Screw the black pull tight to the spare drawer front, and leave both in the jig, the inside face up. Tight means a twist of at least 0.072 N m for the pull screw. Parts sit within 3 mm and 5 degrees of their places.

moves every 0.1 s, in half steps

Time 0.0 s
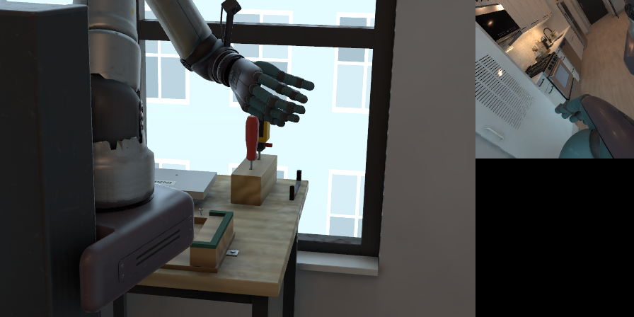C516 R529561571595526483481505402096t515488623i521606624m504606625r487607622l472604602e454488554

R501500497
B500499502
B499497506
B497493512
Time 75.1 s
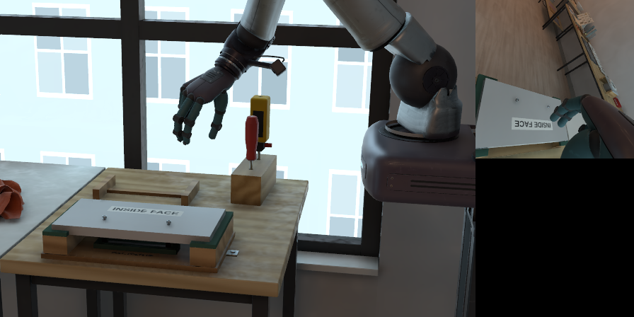C516 R483594635478597509429490430065t515507624i524587625m507586626r490540566l478539559e523494583

R549446609498558516500
R549454611497556512500
R549462613495552507500
R550472617494546499500e490506550
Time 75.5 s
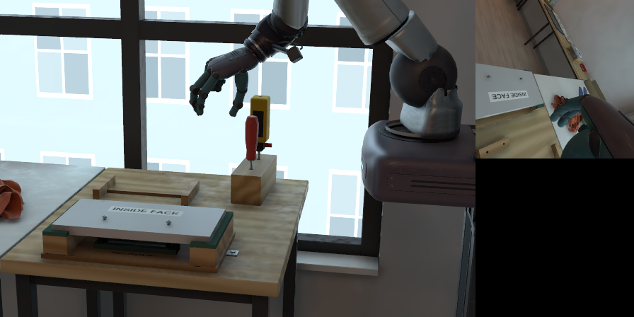C516 R492585655474595516411483458065t515507624i524587625m507586626r490540566l478539559e527490590

R548480621491542493500e479518559
R549488623489540491500e474526568
R549490623487538491500e477528575
R551490623487538489500
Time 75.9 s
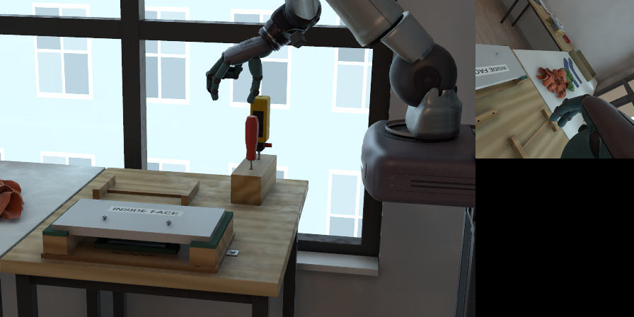C516 R500582676482597515403485482065t515507624i524587625m507586626r490540566l478539559e523493601

R553490623487538489500
R551490623487538489500
R550490621487538489500
R548490617489536489500
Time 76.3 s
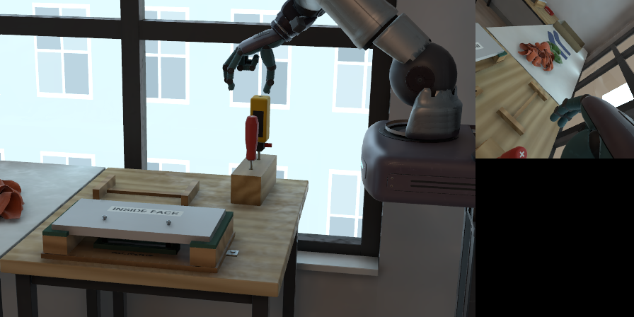C516 R509581697491599509401491505065t515507624i524587625m507586626r490540566l478539559e521499616

R545492610489534489500
R534506581489526489500
R522516552487516491500
R509516523491508495500
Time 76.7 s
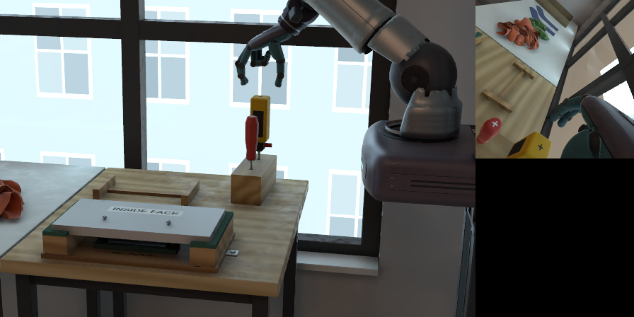C516 R515582712499600502403498522065t515507624i524587625m507586626r490540566l478539559e521505628

R505508507496502496500
hold
hold
hold
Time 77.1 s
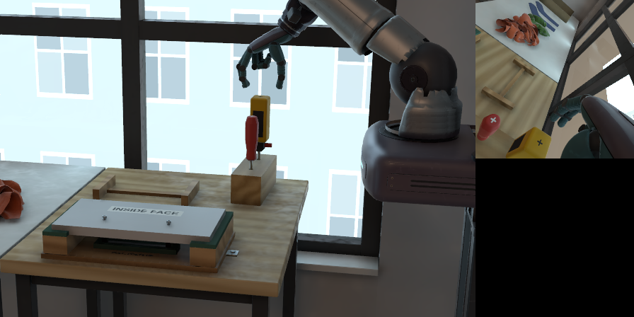C516 R516583713500600500403500523065t515507624i524587625m507586626r490540566l478539559e521506630

hold
hold
R502498496
R501498494e494504497
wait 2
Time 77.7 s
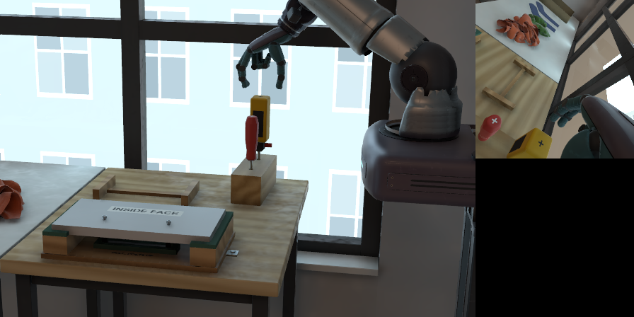C516 R516583713500600500403500523065t515507624i524587625m507586626r490540566l478539559e520506629

hold
hold
R498516498
R496532496
R496546496
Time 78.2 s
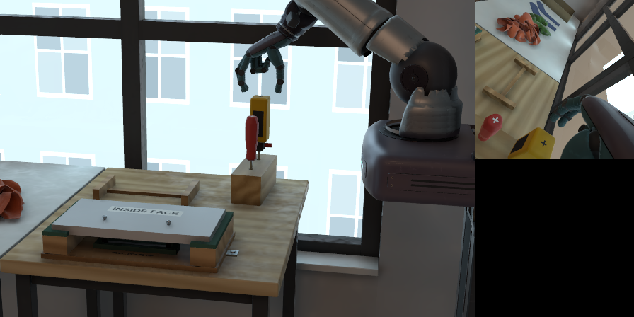C516 R515586713500600500403500523065t515507624i524587625m507586626r490540566l478539559e519508629

R498546496
R502546498
R502540498
R502526498
